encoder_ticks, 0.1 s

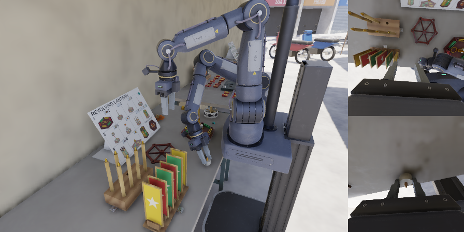R joints -39 78 18 88 -8 43 74, 215 210 845, -46 13 -88, -26 -96 0, 34. L joints -76 24 -109 106 6 71 -34, 342 349 1148, 0 0 -100, -1 -100 0, 46. Torso joints 585. Base. Camera 8 988 1460, 40 -81 -43, -90 -43 -2
1609,2940,2251,3044,1961,2532,2886,34,1185,2318,809,3249,2115,2857,1660,46,585,0,0,2048

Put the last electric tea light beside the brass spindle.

1618,2909,2257,3054,1955,2569,2867,0,1185,2318,809,3249,2116,2857,1660,46,585,0,0,2048
